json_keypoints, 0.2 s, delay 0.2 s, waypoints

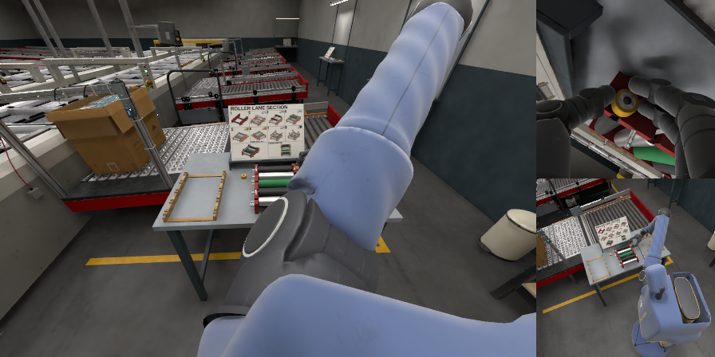R 156 -996 54, 66 4 -75, -53 74 -42, 20, tips 0 -24 177, 15 13 176, -15 25 179. Base. Head -74 37. Camera 73 -94 654, 22 -77 -60, -96 -28 0
{"arm": {"points": [77.4, -1001.6, 144.8, 166.7, -1011.2, 62.7, 145.5, -981.5, 46.0], "thumb": [0.0, -23.6, 176.7], "index": [15.2, 12.6, 175.6], "middle": [-15.2, 25.5, 179.0]}, "base": [0.0, 0.0, 0.000], "head": [-1.288, 0.640]}

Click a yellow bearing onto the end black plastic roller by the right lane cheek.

{"arm": {"points": [76.4, -1003.0, 143.6, 168.6, -1014.7, 64.0, 143.3, -978.7, 44.1], "thumb": [0.0, -28.6, 176.7], "index": [15.2, 18.6, 175.5], "middle": [-15.2, 29.5, 178.0]}, "head": [-1.275, 0.642]}
